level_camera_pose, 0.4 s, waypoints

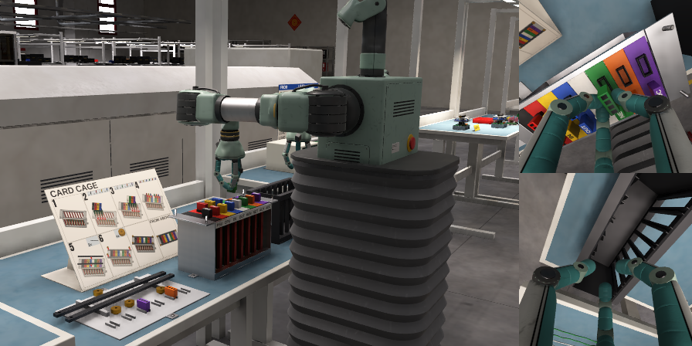R 147 376 2039, -1 100 0, -82 -1 57, 30, tips 0 -23 147, 20 12 146, -20 11 147. L -85 395 1753, 2 100 4, 57 -4 82, 7, tips 0 16 147, 5 -7 144, -5 -7 145. Base. Camera 627, 0 20 98, 100 -2 0
R537594760499600500418499557030t500500500i500500500m500500500 L479599688502600504557496582007t500500500i500500500m500500500 B500500500

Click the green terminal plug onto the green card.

Ri499500500 L479605687502600503557497582014t500475485i479516482m522516480
